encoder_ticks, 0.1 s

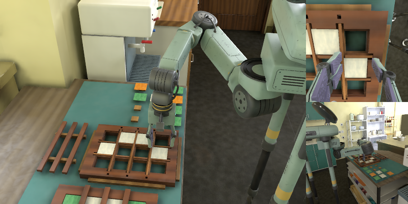R joints 62 104 -80 142 -74 84 -13, 510 60 826, 0 0 -100, -100 -7 0, 60. Torso joints 583. Base. Camera 401 808 1557, 15 -79 -60, -98 -19 0
2752,3234,1134,3668,1210,3009,1899,60,583,0,0,2048

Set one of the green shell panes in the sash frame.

2863,3215,1153,3687,1212,3032,1809,60,583,0,0,2048
